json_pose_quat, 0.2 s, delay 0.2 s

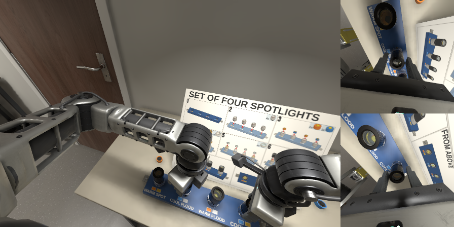R 281 -159 72, 0 0 -100, 93 -36 0, 48. L 291 20 73, 0 0 -100, 88 -47 0, 48. Base. Camera 120 23 508, 71 20 -67, 27 -96 0
{"right": {"position": [0.281, -0.159, 0.072], "rotation": [0.000, 0.825, 0.564, 0.001], "gripper": 0.048}, "left": {"position": [0.291, 0.020, 0.073], "rotation": [0.000, -0.858, -0.514, 0.002], "gripper": 0.048}, "base": [0.000, 0.000, 0.000]}

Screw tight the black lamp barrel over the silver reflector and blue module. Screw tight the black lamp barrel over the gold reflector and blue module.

{"right": {"rotation": [0.001, 0.810, 0.586, 0.001]}, "left": {"rotation": [0.001, -0.844, -0.537, 0.001]}}
